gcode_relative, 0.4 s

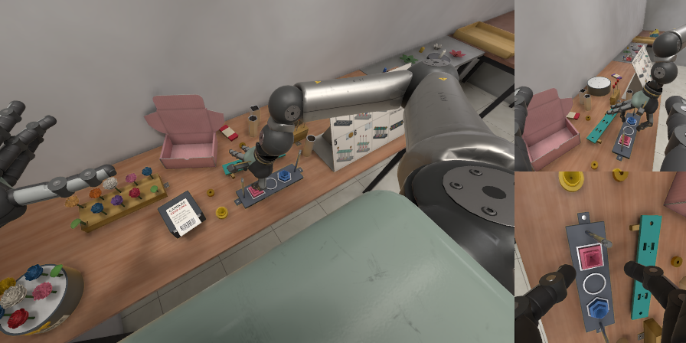R 438 -195 965, 29 16 -94, 96 -4 29, 47, tips 0 -33 145, 23 97 134, 0 31 147, -23 97 134. L 432 106 1291, 42 -91 -8, -91 -41 -9, 126, tips 0 76 145, 23 -101 130, 0 -74 147, -23 -101 130. Base. Head -30 56. Camera 115 -35 1534, 48 -28 -83, -50 -87 0

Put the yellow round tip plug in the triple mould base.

T1 G91 G1 X6.1 Y56.1 Z-4.2 A11.7 B4.6 C-10.1 S46.7
T2 G91 G1 X0.3 Y0.4 Z-0.1
